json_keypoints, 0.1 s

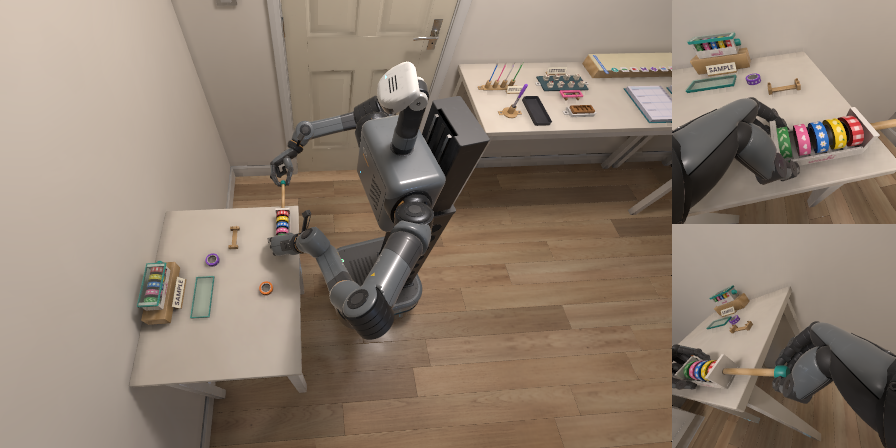R 385 -231 28, 12 84 -52, 97 -22 -13, 13, tips 16 29 123, 25 60 125, 6 57 124, -14 42 56. L 433 13 17, -8 -49 -87, -100 6 6, 28, tips 16 -16 123, 26 -76 125, 6 -45 63, -14 -42 56. Base. Camera 439 606 1105, -16 -48 -86, -96 27 3
{"right": {"points": [370.2, -332.6, 91.2, 368.7, -227.8, 30.4, 400.5, -235.0, 26.0], "thumb": [15.7, 29.1, 122.6], "index": [24.7, 60.1, 124.5], "middle": [5.6, 56.9, 124.0], "ring": [-13.5, 42.3, 56.4]}, "left": {"points": [442.5, 72.7, 120.6, 409.0, 14.8, 18.1, 456.9, 12.1, 15.2], "thumb": [16.2, -15.9, 123.4], "index": [26.2, -75.9, 124.9], "middle": [5.6, -45.0, 63.3], "ring": [-13.5, -42.3, 56.3]}, "base": [0.0, 0.0, 0.000]}

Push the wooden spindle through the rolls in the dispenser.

{"right": {"points": [373.0, -322.8, 91.1, 377.4, -219.3, 29.7, 396.7, -223.7, 27.0], "thumb": [21.2, 59.1, 110.6], "index": [23.7, 42.8, 117.4], "middle": [5.6, 43.4, 117.2], "ring": [-13.5, 43.3, 56.4]}, "left": {"points": [442.3, 71.1, 114.0, 416.1, 13.2, 10.9, 448.9, 11.4, 8.9], "thumb": [20.9, -49.2, 114.5], "index": [23.2, -41.7, 112.9], "middle": [5.6, -44.6, 63.5], "ring": [-13.4, -42.4, 56.2]}}
